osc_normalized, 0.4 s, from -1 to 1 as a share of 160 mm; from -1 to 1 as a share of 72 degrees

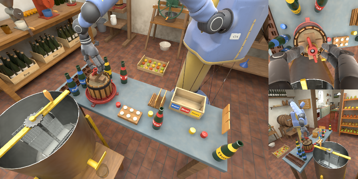R 216 -1064 270, 8 9 -99, 70 71 12, 56, tips 0 -42 177, 15 37 178, -15 37 178. Base. Camera 919 -941 824, -65 12 -75, 18 98 1

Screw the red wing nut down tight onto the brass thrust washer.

[0.018, -0.038, -0.049, -0.052, 0.049, 0.007, 0.48, 0.000, 0.023, -0.001, 0.000, -0.020, -0.002, 0.000, -0.033, -0.005, 0.000, 0.000, -0.001]
